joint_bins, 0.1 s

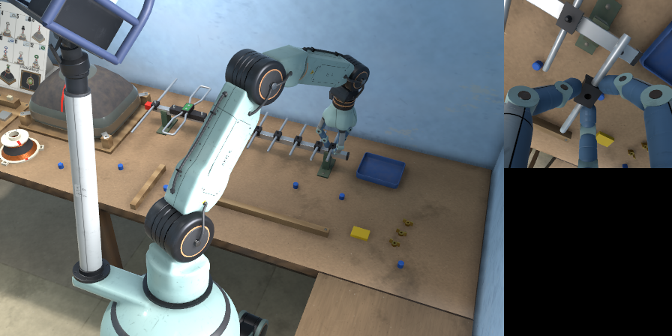R joints 26 25 81 10 65 60, 495 -212 856, -1 8 -100, 1 -100 -8, 22, tips 0 -15 146, 18 10 146, -18 11 146. Torso joints 110. Base. Camera -751 -471 1915, 68 28 -68, 38 -92 0

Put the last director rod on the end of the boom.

127 136 117 128 131 129 14 128 128 128 128 128 128 128 128 128 128 128 128 128
